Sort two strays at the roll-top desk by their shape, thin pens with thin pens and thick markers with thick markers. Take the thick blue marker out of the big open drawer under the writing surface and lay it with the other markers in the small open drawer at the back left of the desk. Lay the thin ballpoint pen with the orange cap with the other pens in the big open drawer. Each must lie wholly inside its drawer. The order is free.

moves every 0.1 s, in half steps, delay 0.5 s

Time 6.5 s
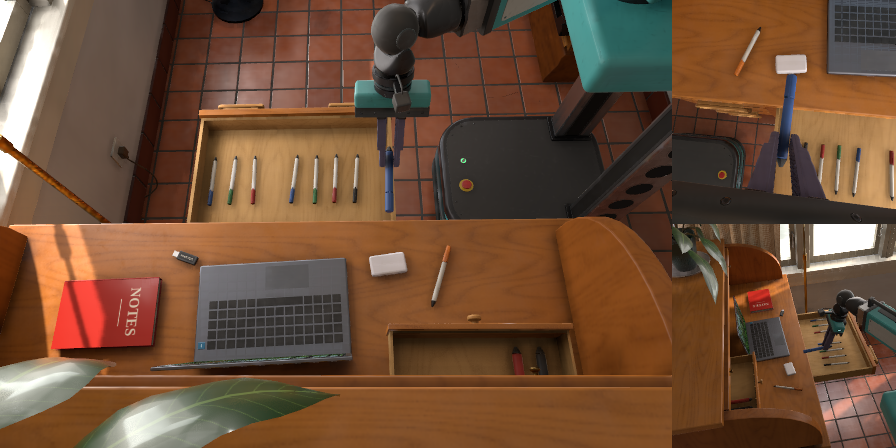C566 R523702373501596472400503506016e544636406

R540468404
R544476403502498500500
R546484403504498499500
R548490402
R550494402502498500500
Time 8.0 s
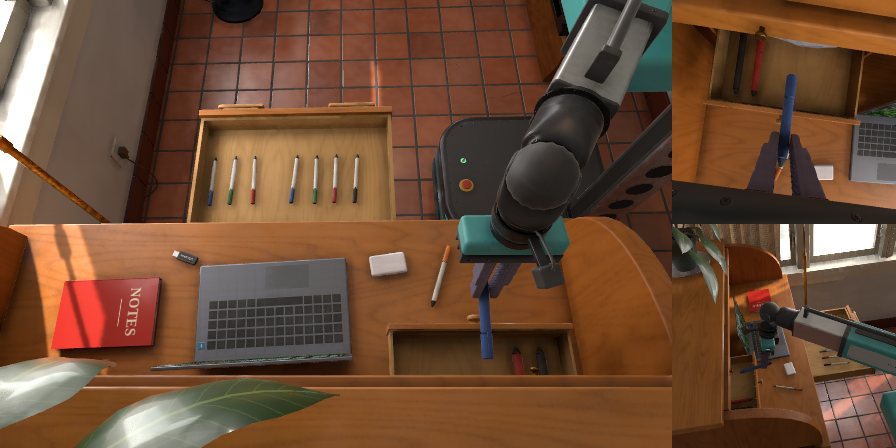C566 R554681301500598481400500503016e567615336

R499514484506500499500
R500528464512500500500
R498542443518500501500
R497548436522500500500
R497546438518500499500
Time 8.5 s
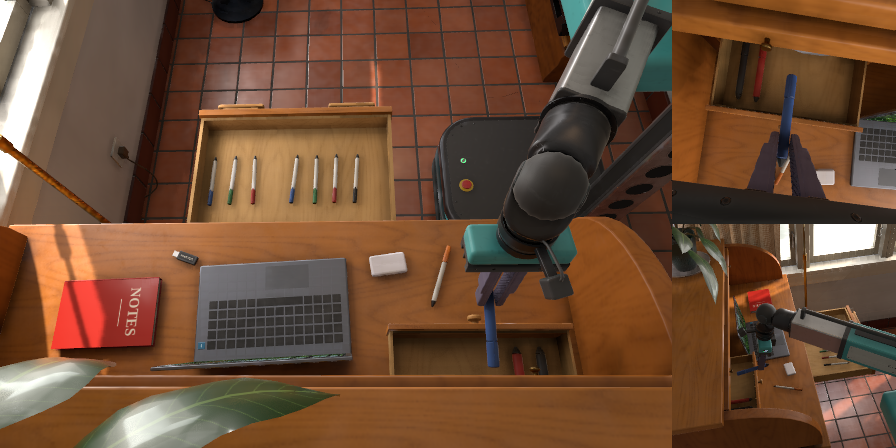C566 R555681299500598481400500502016e569615334

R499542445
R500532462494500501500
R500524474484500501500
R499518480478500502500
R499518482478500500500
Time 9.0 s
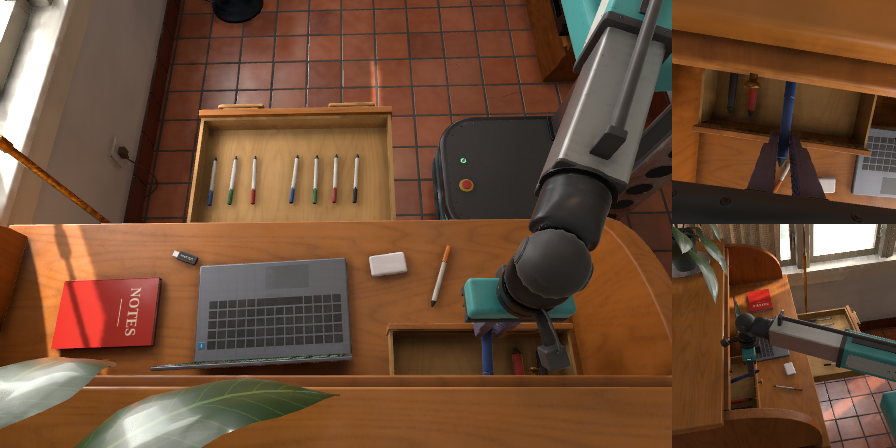C566 R555690287500600496400500502016e567621315

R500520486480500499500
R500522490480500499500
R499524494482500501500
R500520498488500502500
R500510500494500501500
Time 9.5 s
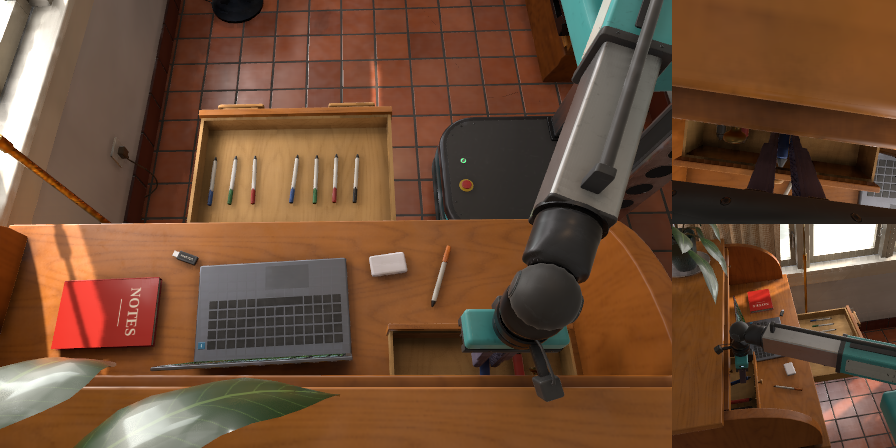C566 R555698278500599486400500502016e567629309

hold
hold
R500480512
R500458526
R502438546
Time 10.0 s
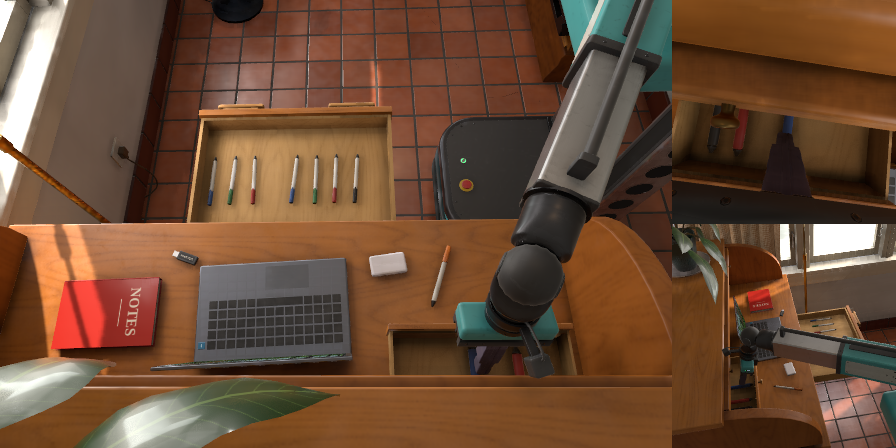C566 R555704276499596472400500502000e567636317

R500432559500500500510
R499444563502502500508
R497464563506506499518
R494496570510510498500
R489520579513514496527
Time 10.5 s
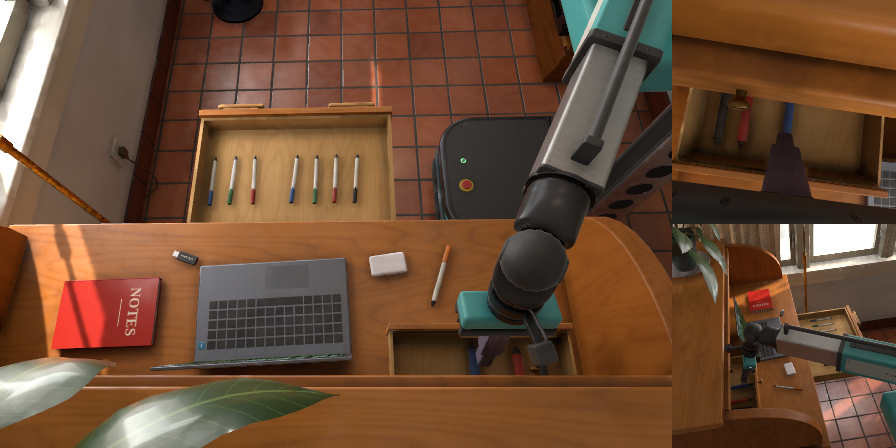C566 R555698280499596472400500502000e568632320

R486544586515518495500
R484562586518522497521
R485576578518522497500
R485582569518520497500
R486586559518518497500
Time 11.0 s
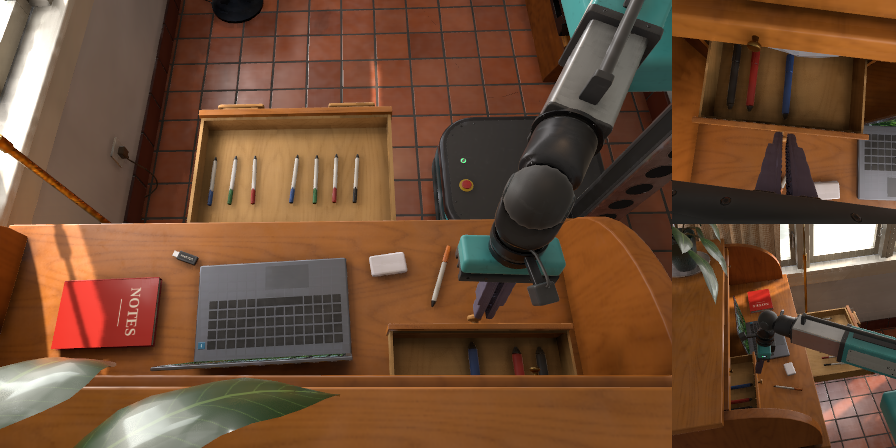C566 R554689298498597476400500507006e569622334

R488584549518518497500
R492568536514514498500
R494546523508510499500
R496522511
R499508504
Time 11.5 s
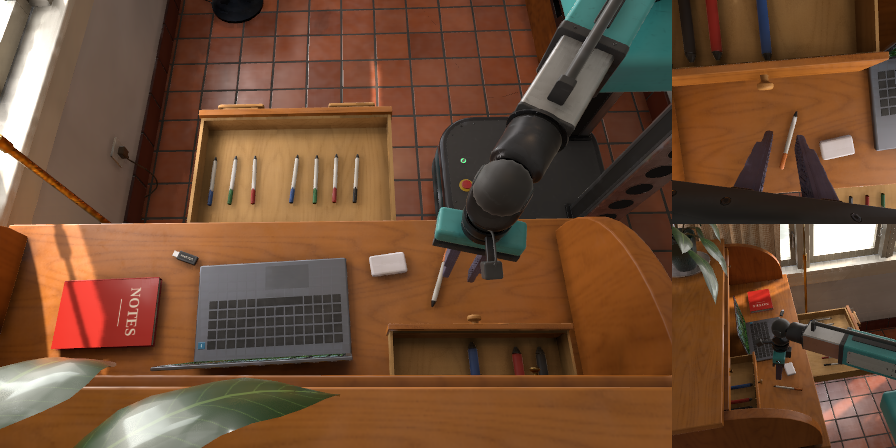C566 R550707319499600491404501526033e566635345

R500500500502500500500
hold
hold
R500522500
R502544500
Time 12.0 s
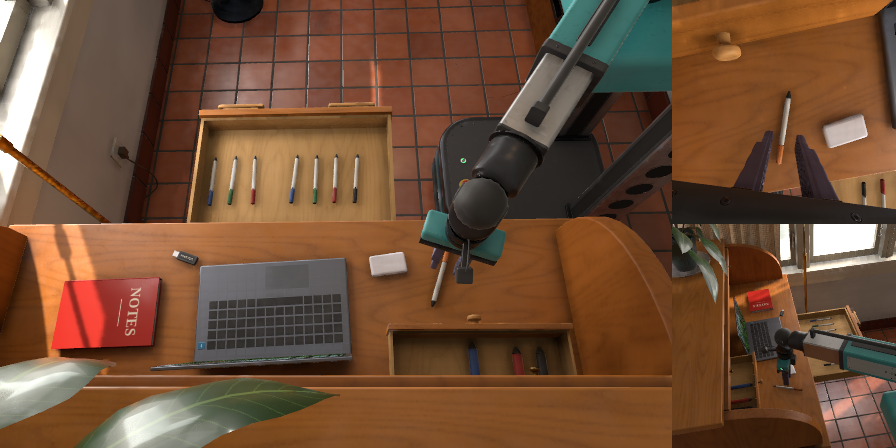C566 R548721326500600499406500535033e563648346

R502556500
R500554500
R500544500
R500532500
R500516500
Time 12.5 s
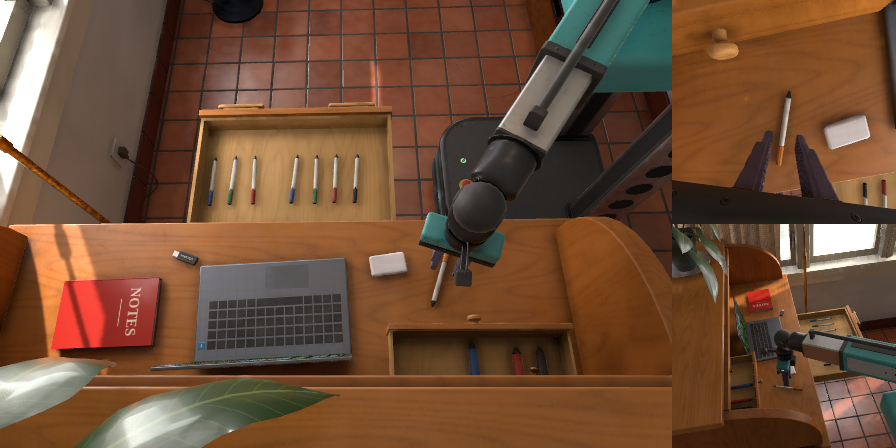C566 R548724326500600500406500535033e563649345

hold
hold
R500500500500500500467
hold
hold
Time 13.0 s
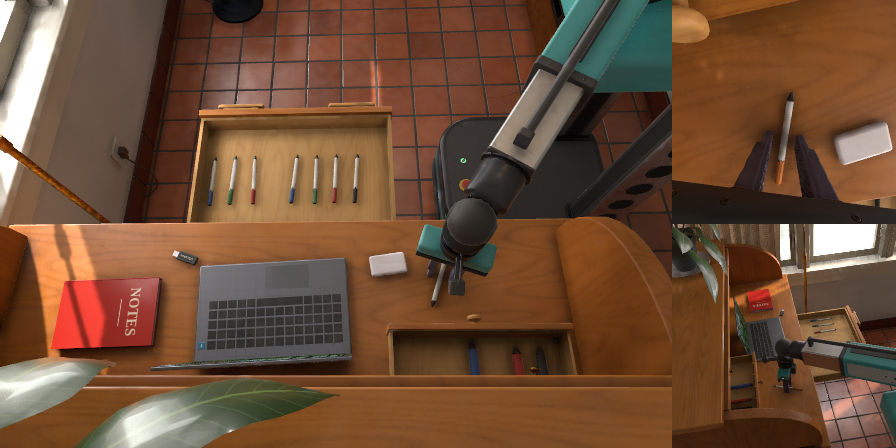C566 R549735325500600500406500535033e563660345

hold
hold
hold
hold
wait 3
R498476502
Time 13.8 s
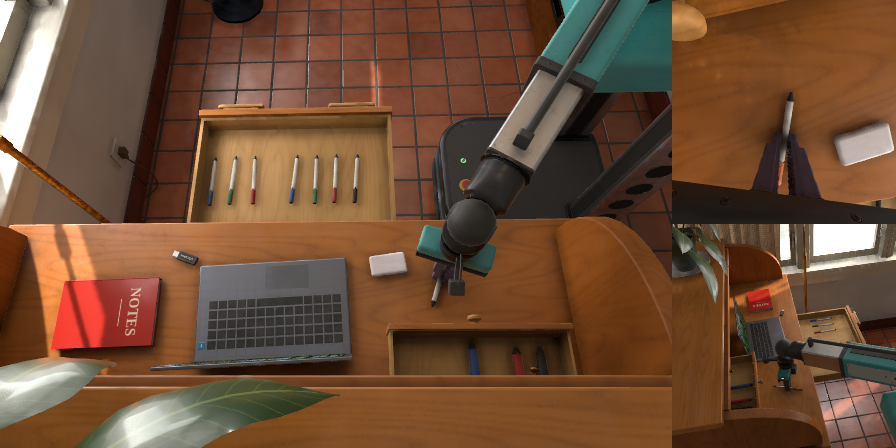C566 R549736325500600500406500535010e563661345

R495454505
R483448517500498500500
R467452532500496500500
R448462551500494500500
R435470568500492500500
R427476573500492500500
R425476574500492502500
R425478574500492502500
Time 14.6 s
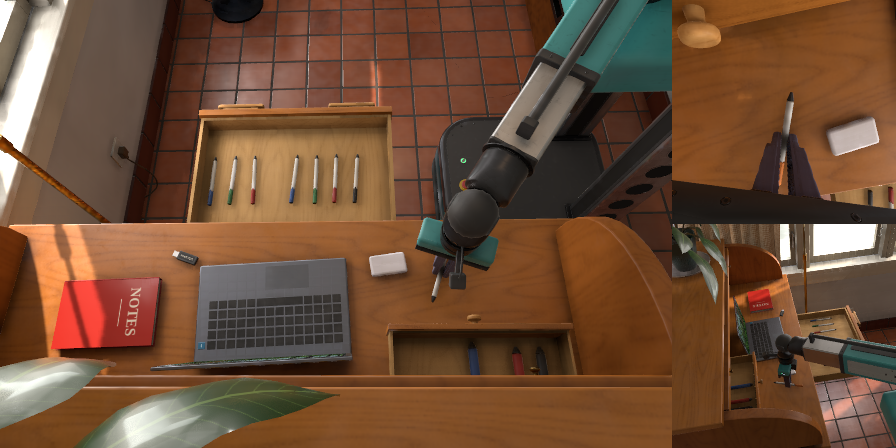C566 R547728327500600500406500535010e562654347

R425482574502492502500
R423488572502492500500
R419492571500492500500
R419498571500492502500
R418504569502492502500
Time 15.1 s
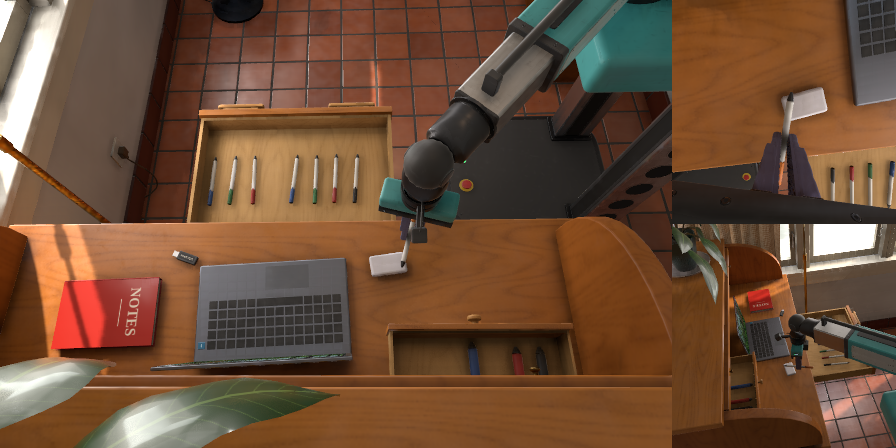C566 R530720344500600499404501528010e548647362

R416512565502492502500
R415518563500492502500
R417524561500492502500
R417530559500490500500
R416536555500490500500
